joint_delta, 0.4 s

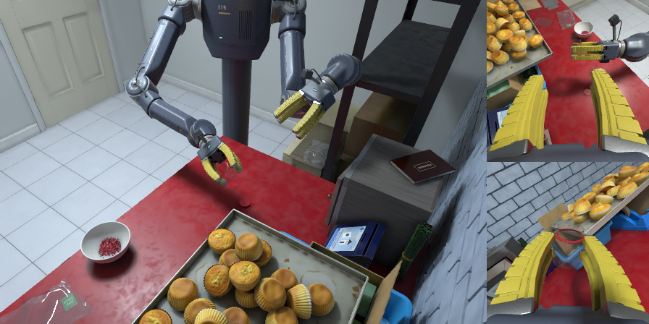R joints 57 18 -75 78 -32 -31 -37, 823 44 261, 87 50 1, 41 -70 -58, 44. L joints 52 2 18 93 158 151 -105, 732 210 391, 47 -67 -58, -82 -58 0, 75. Camera 1574 118 956, -76 -3 -65, -7 100 3

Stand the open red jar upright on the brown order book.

R578455389486367589383490 L500500500500500500500499
